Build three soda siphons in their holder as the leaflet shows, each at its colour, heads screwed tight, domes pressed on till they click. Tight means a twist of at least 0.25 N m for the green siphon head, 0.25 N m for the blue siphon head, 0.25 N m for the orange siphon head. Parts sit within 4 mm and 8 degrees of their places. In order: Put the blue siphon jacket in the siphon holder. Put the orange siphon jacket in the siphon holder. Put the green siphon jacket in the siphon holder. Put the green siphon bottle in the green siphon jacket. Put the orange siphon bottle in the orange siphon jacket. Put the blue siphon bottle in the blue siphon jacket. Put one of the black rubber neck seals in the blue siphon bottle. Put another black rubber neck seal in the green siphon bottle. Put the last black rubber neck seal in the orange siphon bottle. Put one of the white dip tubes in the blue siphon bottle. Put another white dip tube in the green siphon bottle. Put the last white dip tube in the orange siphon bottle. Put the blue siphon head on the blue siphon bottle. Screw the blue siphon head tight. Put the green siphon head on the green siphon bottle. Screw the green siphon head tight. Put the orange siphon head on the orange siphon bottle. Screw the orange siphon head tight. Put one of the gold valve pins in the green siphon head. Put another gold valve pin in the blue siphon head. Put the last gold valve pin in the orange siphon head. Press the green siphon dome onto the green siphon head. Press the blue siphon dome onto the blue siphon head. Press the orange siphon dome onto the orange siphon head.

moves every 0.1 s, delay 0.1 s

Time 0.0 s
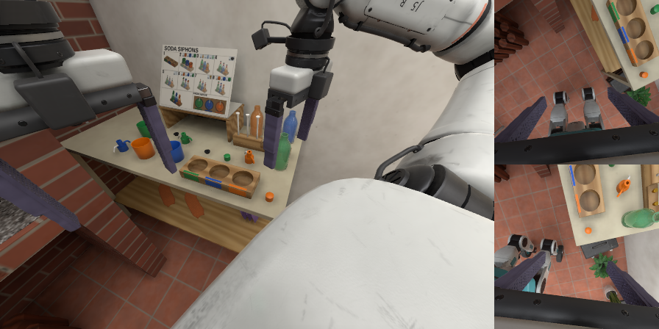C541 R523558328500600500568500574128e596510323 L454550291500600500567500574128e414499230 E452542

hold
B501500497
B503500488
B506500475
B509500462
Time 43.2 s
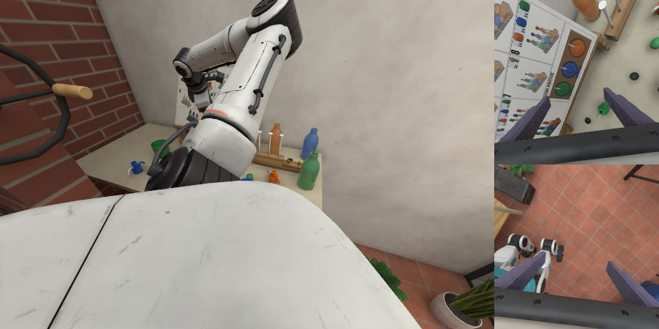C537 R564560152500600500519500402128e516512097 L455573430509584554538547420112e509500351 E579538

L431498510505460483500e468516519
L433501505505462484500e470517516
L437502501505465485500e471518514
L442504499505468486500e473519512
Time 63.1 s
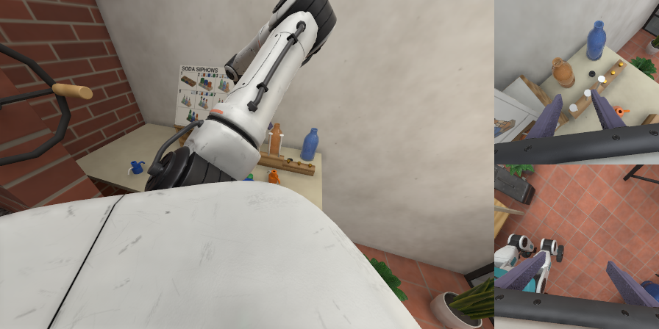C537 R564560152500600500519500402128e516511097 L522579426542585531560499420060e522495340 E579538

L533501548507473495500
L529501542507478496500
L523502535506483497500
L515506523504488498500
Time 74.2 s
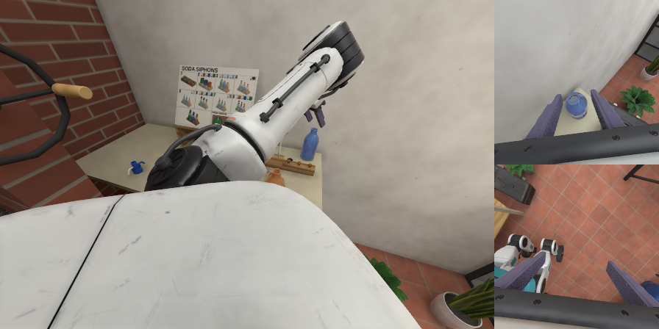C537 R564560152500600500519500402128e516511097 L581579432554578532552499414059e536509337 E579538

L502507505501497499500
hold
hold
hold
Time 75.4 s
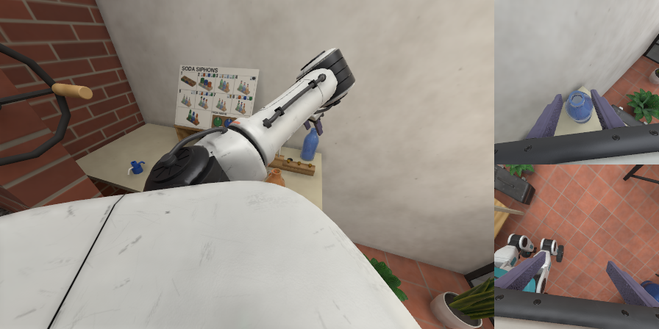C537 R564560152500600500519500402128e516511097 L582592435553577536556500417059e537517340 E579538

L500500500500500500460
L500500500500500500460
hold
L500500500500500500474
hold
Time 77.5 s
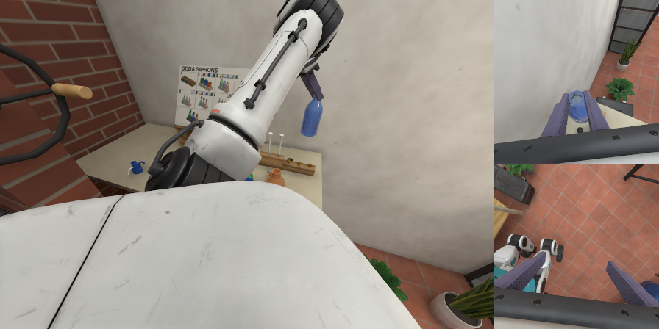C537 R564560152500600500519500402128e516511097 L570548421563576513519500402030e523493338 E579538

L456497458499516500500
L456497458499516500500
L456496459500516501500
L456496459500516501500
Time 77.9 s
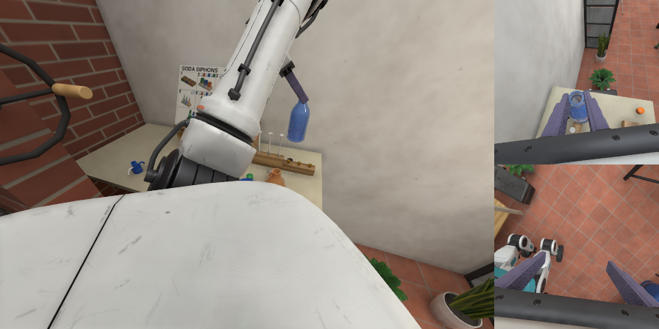C537 R564560152500600500519500402128e516511097 L547546401564576495492501400030e514480330 E579538

L455496458499516500500
L455496458499516500500e480485491
L454496459500516501500e480486490
L454497459500515501500e482488490
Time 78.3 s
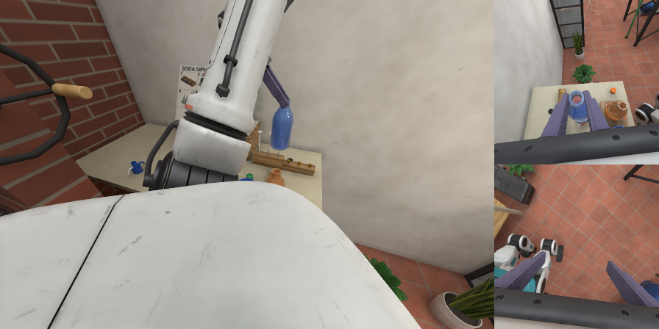C537 R564560152500600500519500402128e516511097 L527544383561576481469501405030e506474325 E579538

L455500459499515500500e483490490
L456505460499516500500e485493493
L462516466500515501500e498500502
L471526473500514501500e503505509
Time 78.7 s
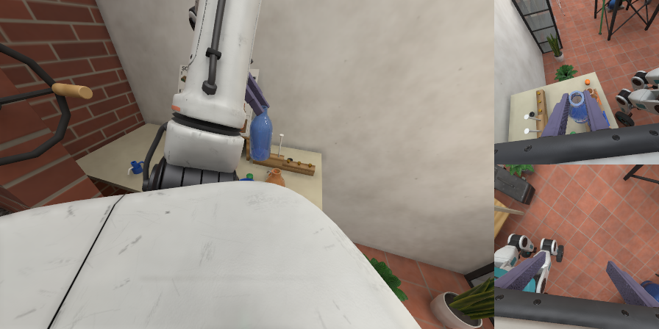C537 R564560152500600500519500402128e516511097 L510544368557576469451501413030e500470323 E579538

L481535483499512501500e504509515
L489538490499509500500e510515520
L495532495500506500500e510514517
L498522498500504501500
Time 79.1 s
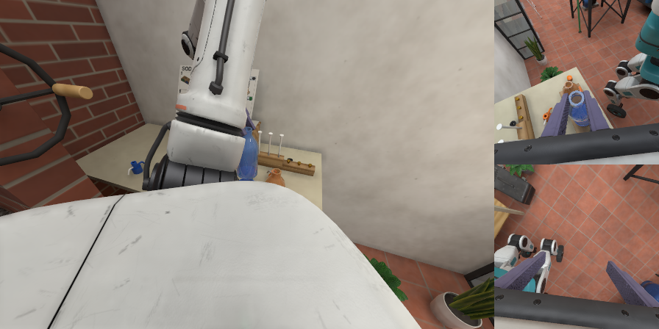C537 R564560152500600500519500402128e516511097 L501558359550576459437500423030e502475329 E579538

L499510500
L500503500
hold
hold
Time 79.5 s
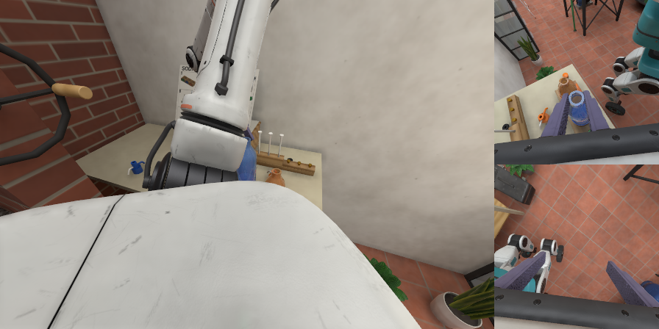C537 R564560152500600500519500402128e516511097 L500564359548577457434500425030e503477332 E579538

L500507500501500500500
L500515500
L500516500501500499500
L500513501
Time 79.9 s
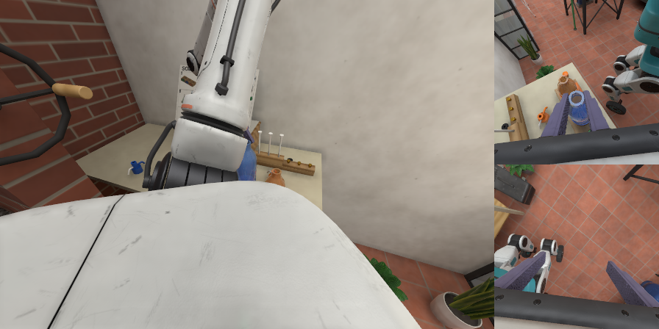C537 R564560152500600500519500402128e516511097 L500567359548577458434500425030e504478333 E579538

L500513500
L500517500e506509509
L500527500e510516515
L500535500
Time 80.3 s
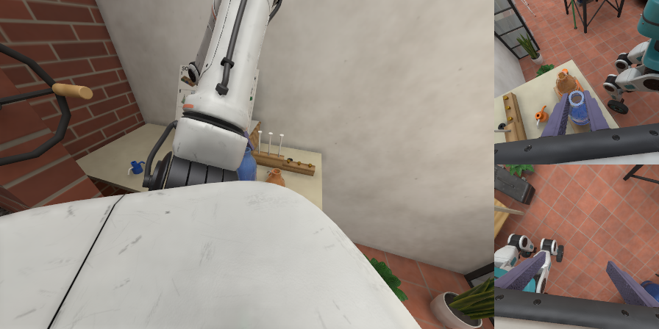C537 R564560152500600500519500402128e516511097 L500574359549577459434502425030e504481336 E579538

L500531500
L499521500
L499510500
hold
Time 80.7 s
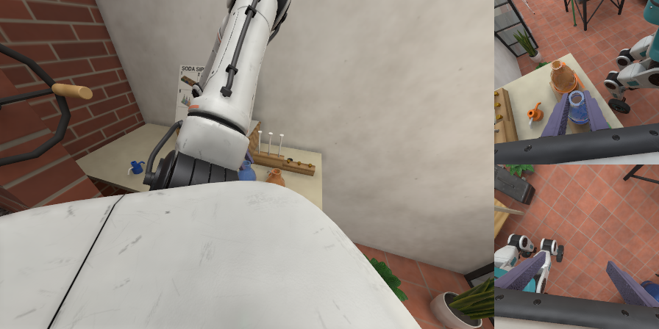C537 R564560152500600500519500402128e516511097 L500587359549577458434501425030e505487343 E579538

L500500500
hold
L500500500500500500514
hold
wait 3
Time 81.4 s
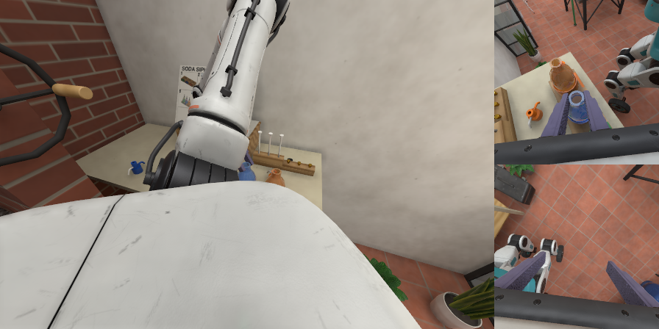C537 R564560152500600500519500402128e516511097 L500588359549577459434501425036e504488343 E579538

hold
L500498500
L500490500
L500482501
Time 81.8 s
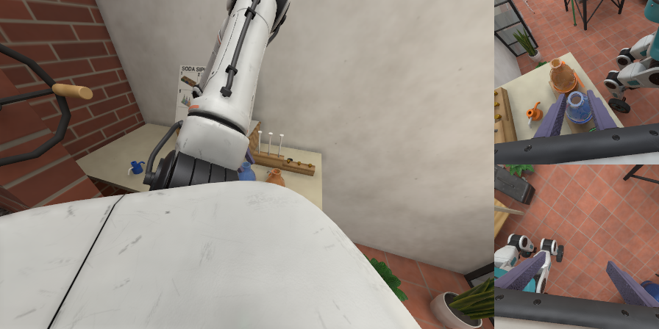C537 R564560152500600500519500402128e516511097 L500587359549577459434501425044e504487343 E579538

L499477503501500502500
L496477507502500503506
L492489516503500504500
L487504526504500505500
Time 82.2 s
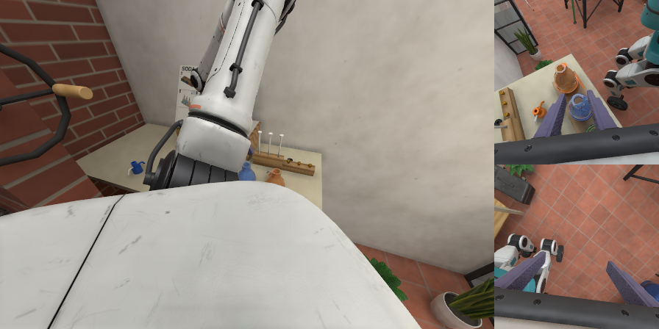C537 R564560152500600500519500402128e516511097 L498578363545580461434501425044e507484339 E579538

L481517536505500506500
L477523543507500507500
L476526546508500509500e489520520
L476528547509500510500
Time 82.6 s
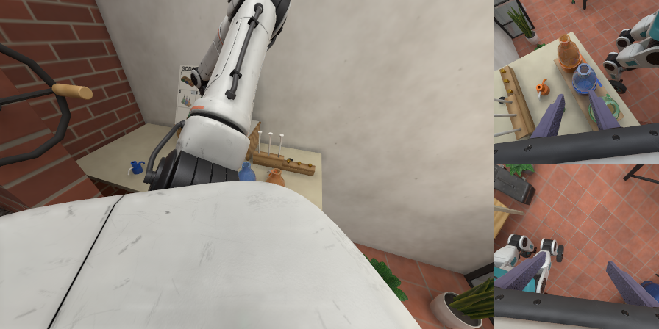C537 R564560152500600500519500402128e516511097 L489587381536588469434500425050e503492347 E579538

L477532544509499510500
L479537539510499510500
L484539531509500510500
L489539522508500509500
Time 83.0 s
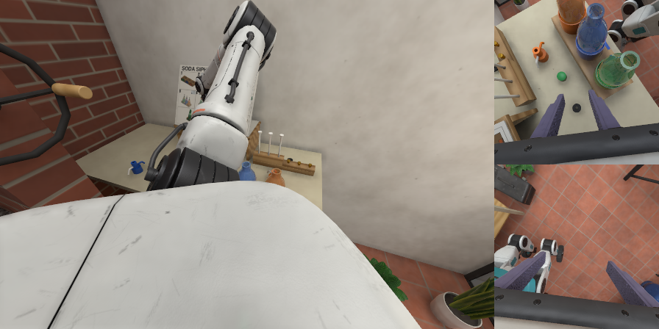C537 R564560152500600500519500402128e516511097 L481600396524595479434500425050e501500353 E579538

L492539514507500507500
L495538508506500505500
L497530504504500504500
L499520502
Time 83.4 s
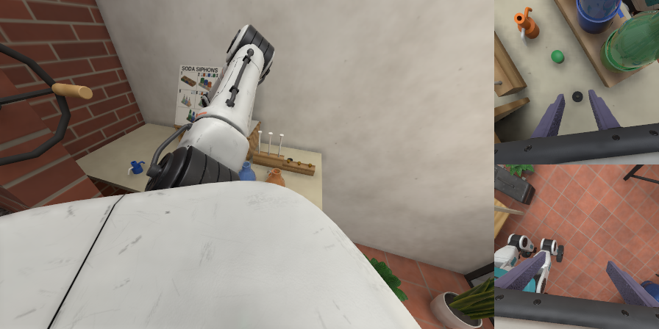C537 R564560152500600500519500402128e516511097 L478618402514598488434500425050e502509358 E579538

L500510500501499501500
L500503500
L500500500501500500500
hold
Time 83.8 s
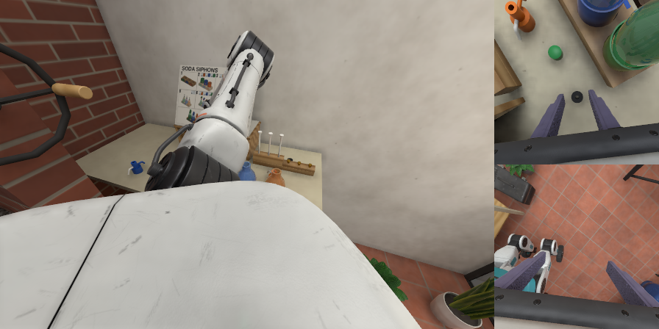C537 R564560152500600500519500402128e516511097 L478620402514598489434501425050e502510358 E579538

hold
L501509500
L501518500499500501500
L500521500
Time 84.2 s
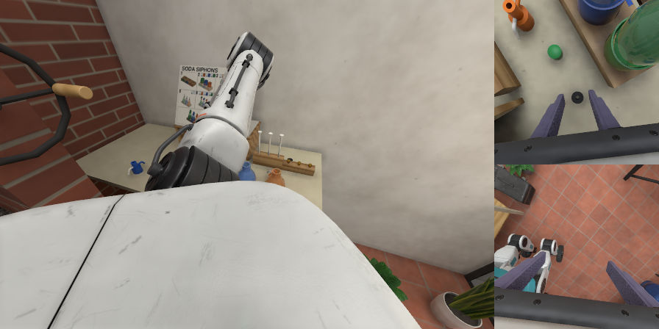C537 R564560152500600500519500402128e516511097 L478624402513598488434500425050e501513359 E579538

L500518500
L501510500
hold
L500500500
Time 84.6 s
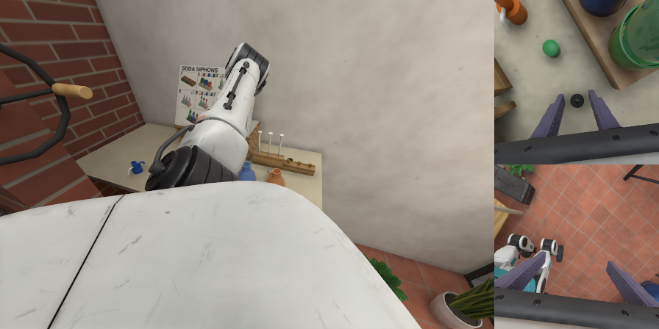C537 R564560152500600500519500402128e516511097 L478629402513598488434499425050e500515360 E579538

L500500500501500500466
hold
hold
hold
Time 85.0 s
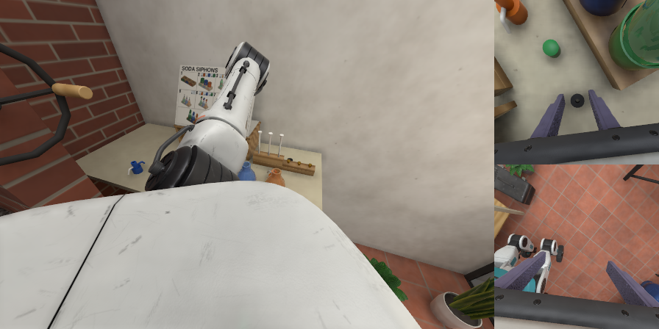C537 R564560152500600500519500402128e516511097 L478629402513599489434500425050e500515360 E579538

hold
hold
hold
hold
L500490500
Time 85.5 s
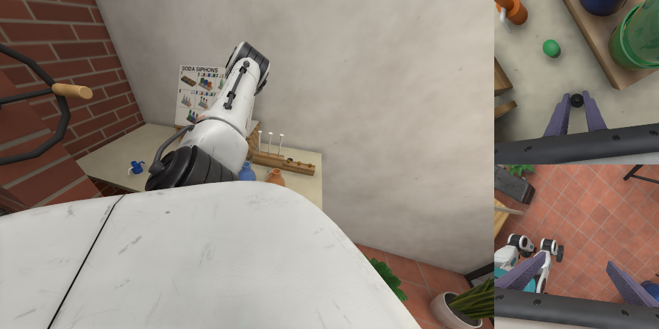C537 R564560152500600500519500402128e516511097 L478629402513599489434500425026e500515360 E579538

L500477499
L502463495
L505454491499501500500
L510450483e517466478
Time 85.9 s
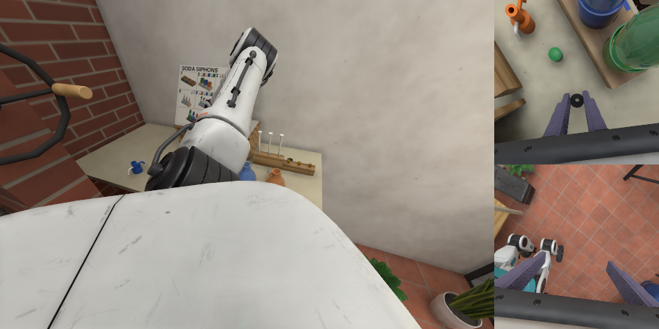C537 R564560152500600500519500402128e516511097 L479614400513599489434500425026e505506355 E579538

L514451474499500500500
L517455466
L521460461
L523464458
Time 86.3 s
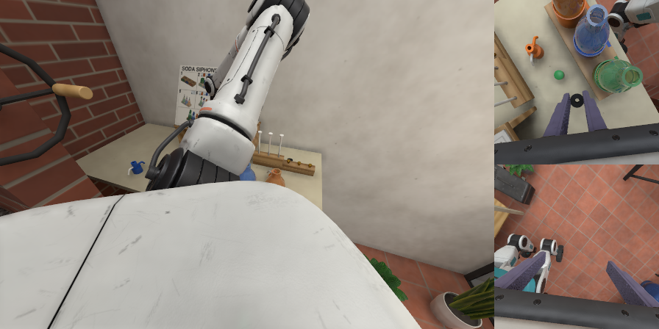C537 R564560152500600500519500402128e516511097 L487594386513599490434501425026e516490340 E579538

L523466457
L523467457
L522468458
L519474464e514487457
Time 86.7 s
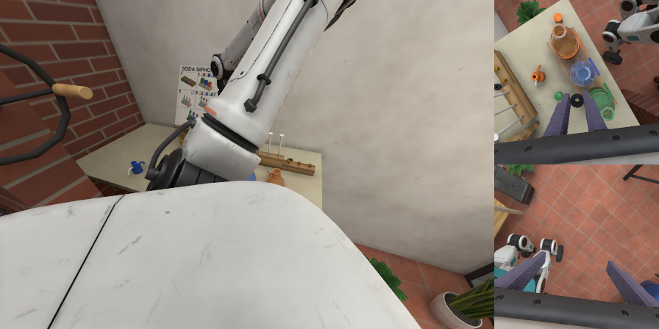C537 R564560152500600500519500402128e516511097 L495581370513599490434501425026e524482324 E579538

L515481472e509491466
L509493482
L505503491
hold
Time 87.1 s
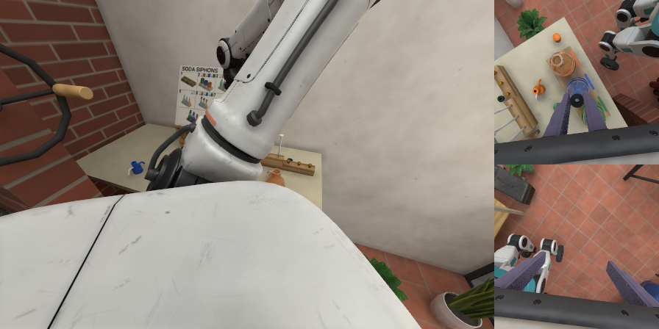C537 R564560152500600500519500402128e516511097 L501575359513599489434500425026e529478308 E579538

hold
hold
L499509501
L498517502501500500500
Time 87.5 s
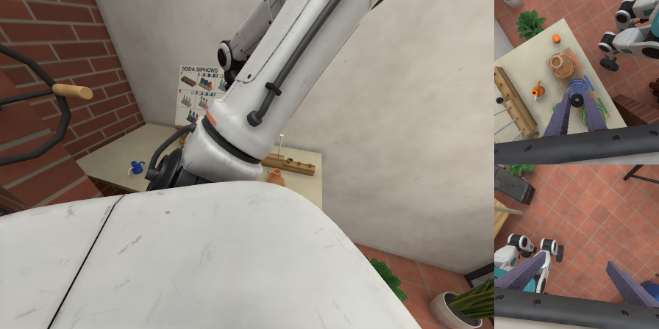C537 R564560152500600500519500402128e516511097 L501576359513599489434500425026e529479309 E579538

L498518502
L499514501
L500511500
L500509500
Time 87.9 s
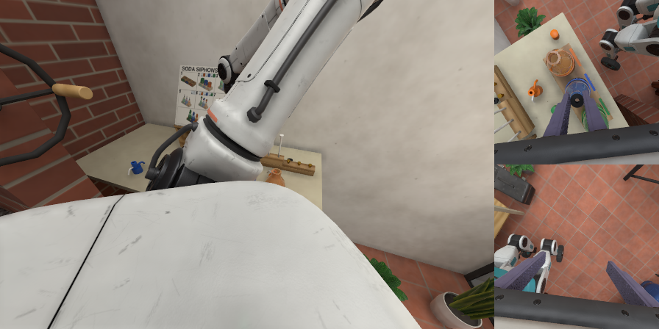C537 R564560152500600500519500402128e516511097 L501584359513599489434500425026e529480313 E579538

L500506500
hold
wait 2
L500500500
hold
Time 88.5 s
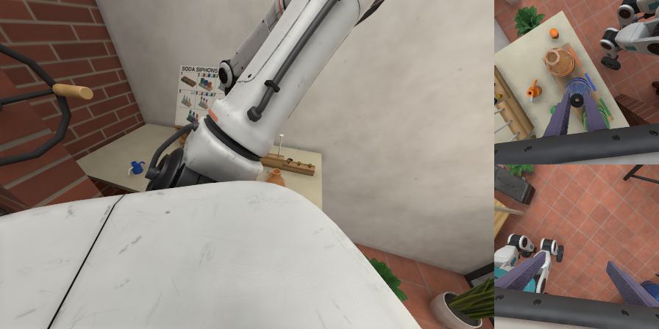C537 R564560152500600500519500402128e516511097 L501585359513599489434500425026e530481313 E579538

hold
hold
L500501501500500500515
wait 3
L500501499
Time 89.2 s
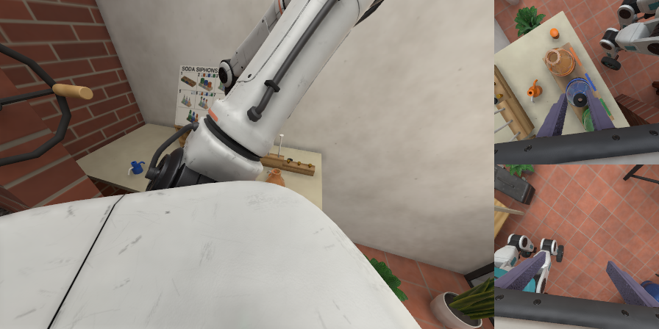C537 R564560152500600500519500402128e516511097 L501584360513599489434500425041e530481314 E579538

hold
L500497500
L499488500500498500500
L497478502499494499509
L493472508499487498500
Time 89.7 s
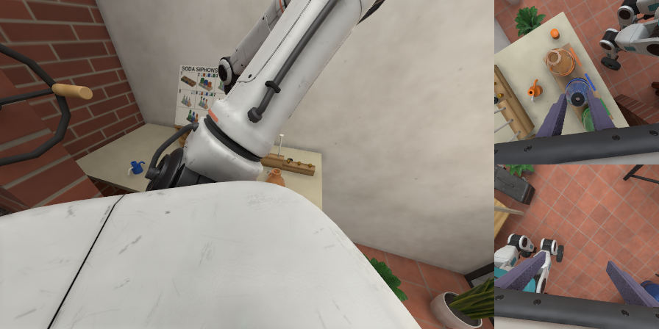C537 R564560152500600500519500402128e516511097 L500582360513599489435500424041e530480312 E579538

L485477518498480497500
L475493529498476497500
L467508537498473496500e473507546
L463516542498471496500e466510550
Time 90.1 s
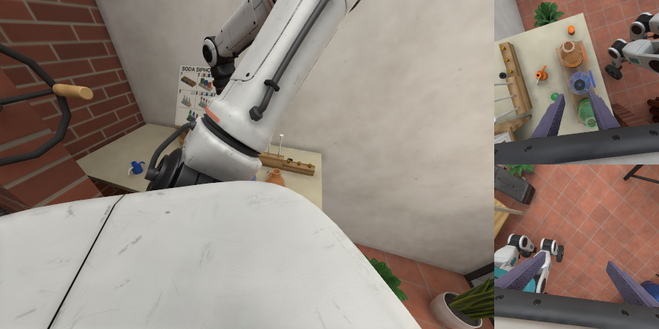C537 R564560152500600500519500402128e516512097 L492574369520598492463500407050e521481324 E579538

L461518544499469496500
L460519545501467495500
L460520546502466495500
L460520546502466496500
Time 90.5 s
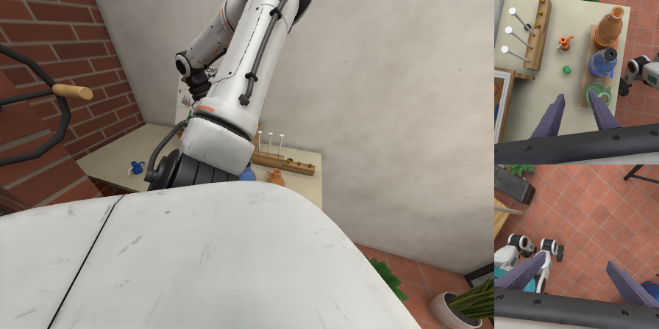C537 R564560152500600500519500402128e516512097 L477581386528596501504499400050e509487340 E579538

L460519547502465496500
L459519547503465496500
L458519547504465496500
L457519547505465497500
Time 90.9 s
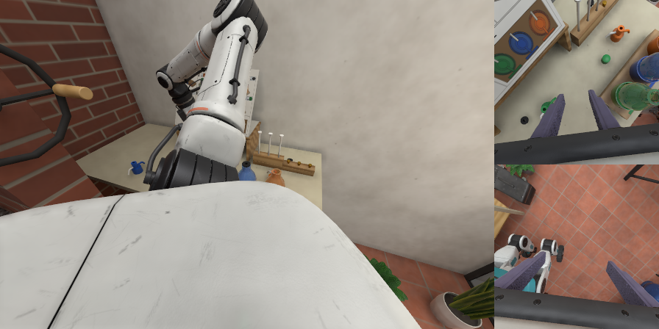C537 R564560152500600500519500402128e516512097 L457591409530593520559499419050e492501356 E579538

L457519547506466497500
L457518547506467498500
L456520546505468499500
L458524544506469499500
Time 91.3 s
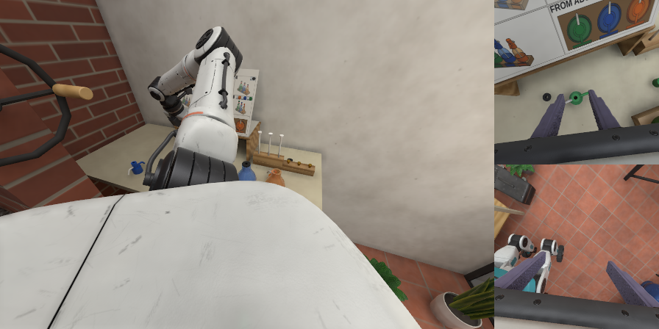C537 R564560152500600500519500402128e516512097 L438599429519591538591499458050e481514362 E579538

L464529538506471500500
L473534527505475500500
L483535516504481500500
L491529508504487501500
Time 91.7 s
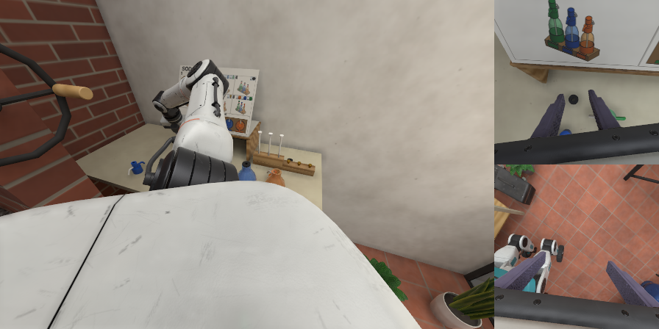C537 R564560152500600500519500402128e516512097 L425611442504588547600499493050e475525364 E579538

L497519504503492501500
L500508501
L500502500
hold
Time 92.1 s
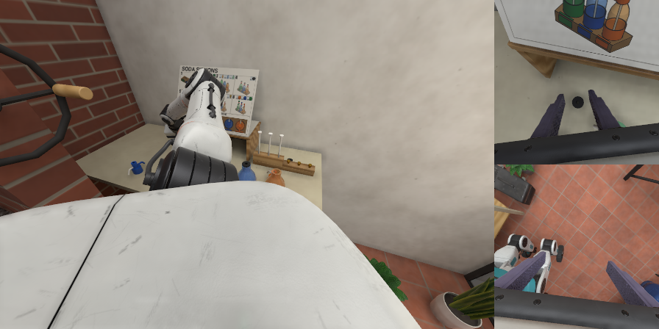C537 R564560152500600500519500402128e516512097 L423620444497587550600500506050e473528364 E579538

hold
L500509500
L500518500
L500520500499500500500
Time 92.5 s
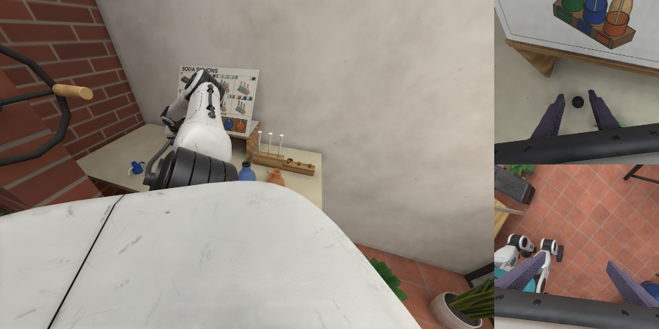C537 R564560152500600500519500402128e516512097 L423623444497587550600500506050e473529364 E579538

L500517501
L500510500
hold
hold
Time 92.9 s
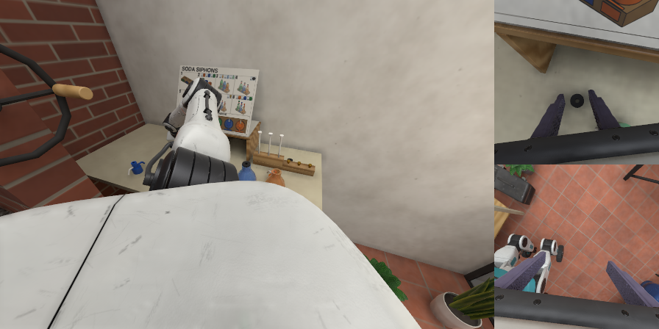C537 R564560152500600500519500402128e516512097 L423629444497587549600500506050e470533364 E579538

L500499500500500500466
hold
hold
hold
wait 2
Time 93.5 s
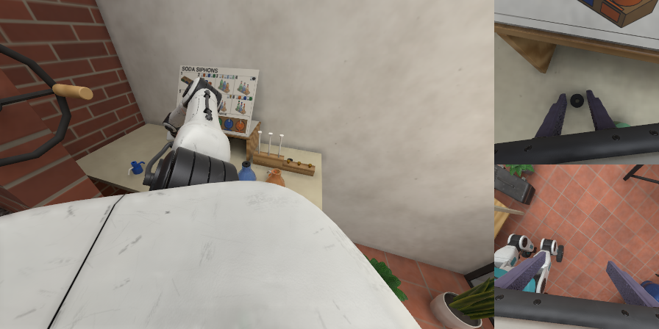C537 R564560152500600500519500402128e516512097 L423629444497587549600500506031e470533364 E579538

hold
hold
L500489500500501500500
L501476499500503500500
L505462494500507500500
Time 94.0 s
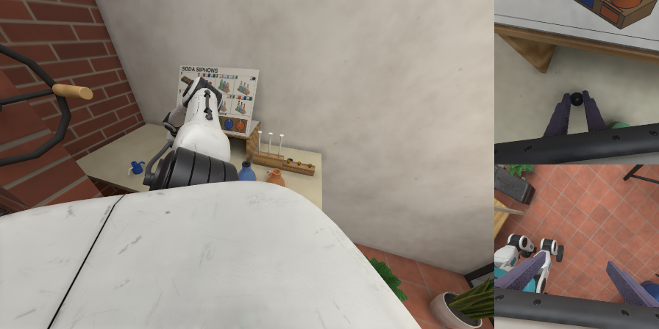C537 R564560152500600500519500402128e516512097 L423627444497587550600500506026e471532364 E579538

L510453488500511500500
L518452477500516500500
L526458467500518500500
L531467459499519500500
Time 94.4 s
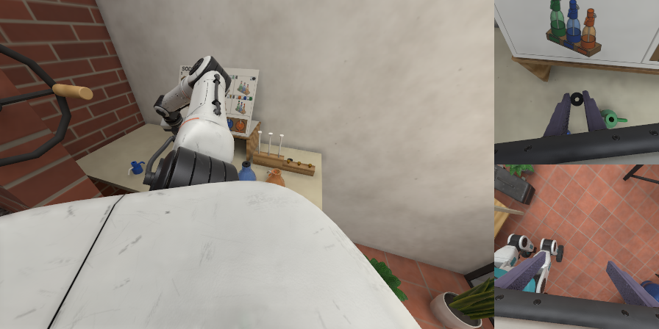C537 R564560152500600500519500402128e516511097 L428606437506586550599501486026e481515362 E579538

L535474453499519500500
L536478451499520499500
L537480450498520499500
L537481450498520499500
